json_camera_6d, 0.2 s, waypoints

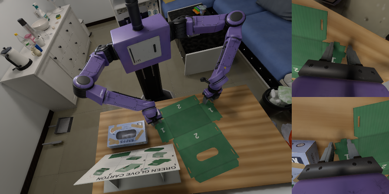R 70 166 854, 27 51 82, 91 -42 -3, 42. L 411 24 864, 13 56 82, 93 -35 9, 42. Base. Camera 818, -20 -53 -82
{"right": {"position": [0.070, 0.166, 0.854], "rotation": [-0.331, -0.748, 0.576, 0.905, -0.424, -0.030], "gripper": 0.042}, "left": {"position": [0.411, 0.024, 0.864], "rotation": [-0.332, -0.752, 0.570, 0.934, -0.347, 0.087], "gripper": 0.042}, "base": [0.000, 0.000, 0.000]}

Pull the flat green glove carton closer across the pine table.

{"right": {"position": [0.076, 0.166, 0.859], "rotation": [-0.331, -0.749, 0.574, 0.905, -0.424, -0.031], "gripper": 0.042}, "left": {"position": [0.407, 0.029, 0.870], "rotation": [-0.333, -0.753, 0.567, 0.934, -0.347, 0.086], "gripper": 0.042}, "base": [0.000, 0.000, 0.000]}
